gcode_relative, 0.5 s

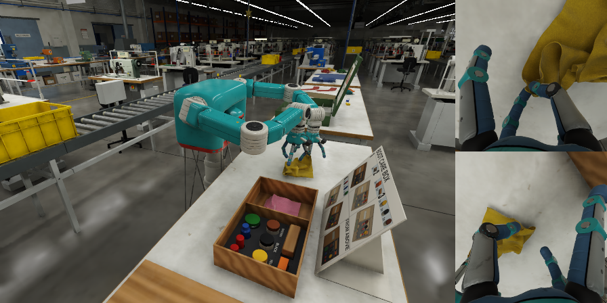R 458 -109 132, 0 0 -100, -100 8 0, 46, tips 0 -29 123, 93 0 112, 0 30 123, -96 0 108. L 514 100 65, 0 1 -100, -5 -100 -1, 0, tips 0 5 123, 75 0 122, 0 -8 123, -76 0 121. Base. Camera 555 -1097 616, -36 83 -43, 92 39 -1

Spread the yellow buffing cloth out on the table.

T1 G91 G1 X26.8 Y30.4 Z-26.0 A0.1 B0.1 C3.8 S46.1
T2 G91 G1 X-0.7 Y8.9 Z-8.4
